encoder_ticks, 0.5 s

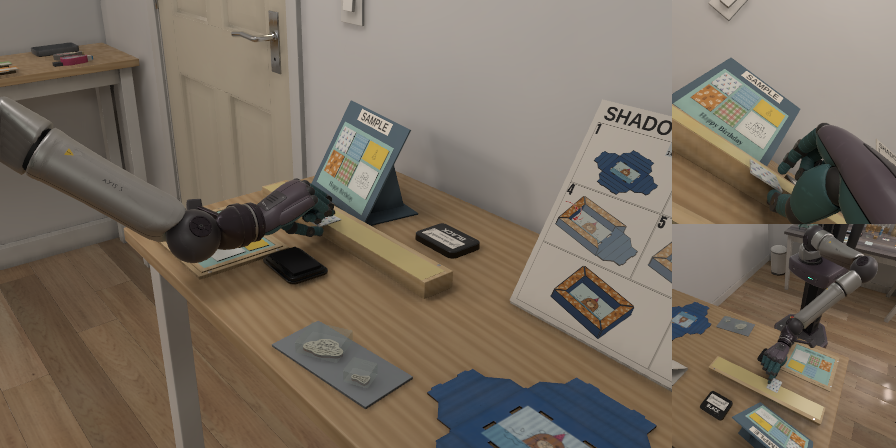R joints -71 88 -56 89 31 -46 44, 664 347 37, 72 27 -64, 60 22 77, 10, tips 15 29 125, 15 65 126, 6 44 74, -10 40 66, -21 39 60. Torso joints 667. Base. Camera 421 -691 533, 22 88 -43, 97 -26 -2
1236,3044,1406,3065,2395,1525,2550,10,15,29,125,15,65,126,6,44,74,-10,40,66,-21,39,60,667,0,0,2048

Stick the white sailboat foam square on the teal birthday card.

1237,3045,1404,3066,2386,1523,2550,5,14,34,125,15,59,126,6,44,74,-10,40,66,-21,39,60,667,0,0,2048
